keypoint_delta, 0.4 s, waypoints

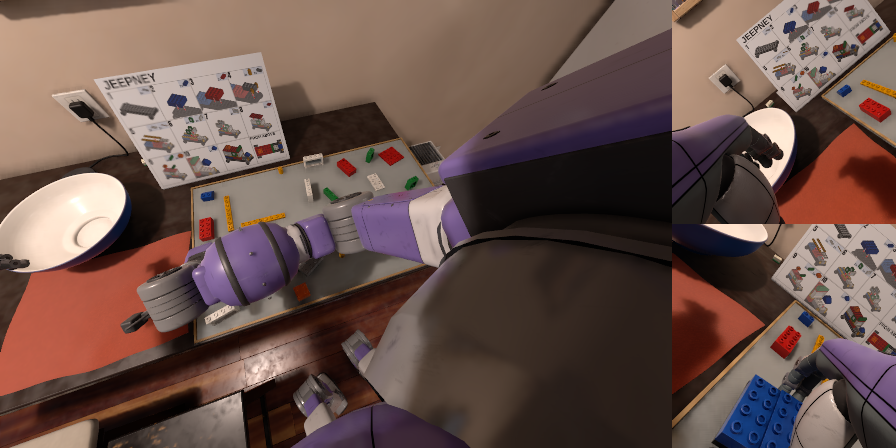R -279 519 152, 0 100 0, -40 1 92, 57, tips 15 10 125, 23 82 125, 6 82 125, -10 43 56. L -524 358 66, 0 100 0, 19 0 -98, 96, tips 15 12 123, 21 -106 124, 4 -106 125, -13 -107 122. Base. Head -41 61. Camera 580, 0 87 49, 100 0 0

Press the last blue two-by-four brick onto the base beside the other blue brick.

R501520499494500516506499489t505546486i498476495m500477493r500499501 L500500500 B500500500
